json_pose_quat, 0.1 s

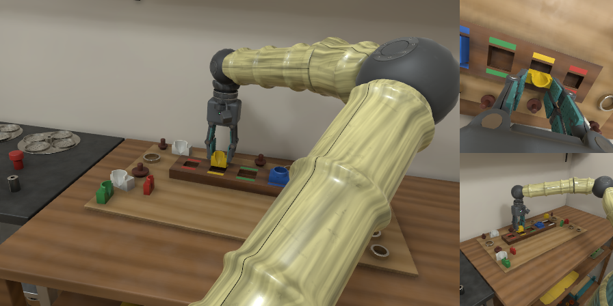R 830 -171 81, 0 1 -100, 4 100 1, 42. Base. Camera 15 -314 461, 90 13 -42, 18 -98 7
{"arm": {"position": [0.830, -0.171, 0.081], "rotation": [0.002, -0.019, -1.000, -0.003], "gripper": 0.042}, "base": [0.000, 0.000, 0.000]}

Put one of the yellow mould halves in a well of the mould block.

{"arm": {"position": [0.830, -0.172, 0.075], "rotation": [0.001, -0.019, -1.000, -0.003], "gripper": 0.036}}
